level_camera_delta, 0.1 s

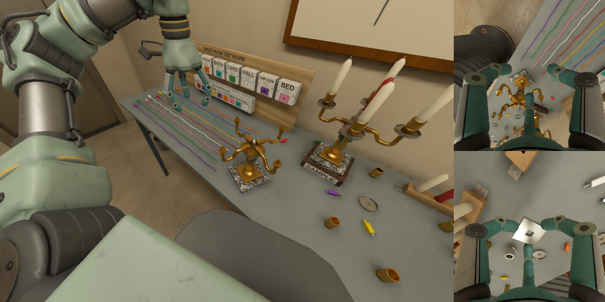R 762 407 -15, 0 100 0, -57 0 -82, 44, tips 0 -28 137, 28 13 138, -27 13 138. L -108 220 405, 0 100 0, -37 0 93, 67, tips 0 42 147, 36 -21 147, -36 -21 147. Base. Camera 498, 0 73 68, 100 0 0

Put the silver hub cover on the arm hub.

R495494504500499500485t500502498i490497497m509497497 L500500500500500500501t500500500i500499500m500500500 B500500500
